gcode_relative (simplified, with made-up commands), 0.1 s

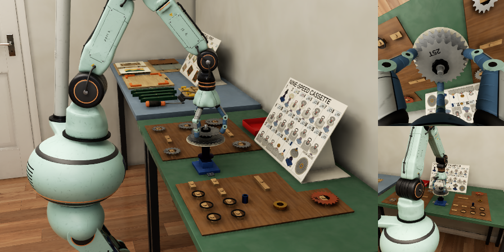R 355 -146 147, -2 0 -100, 86 51 -2, 99, tips 0 -59 146, 50 28 146, -49 27 146. Base. Camera -362 -1550 718, 40 86 -33, 91 -42 -1

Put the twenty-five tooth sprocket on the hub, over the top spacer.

G91 G1 X-0.2 Y0.1 Z-3.9 A0.0 B0.0 C0.0 S84.2
M100 (index) 1.0 0.5 -0.1
M100 (middle) -1.2 0.4 0.0
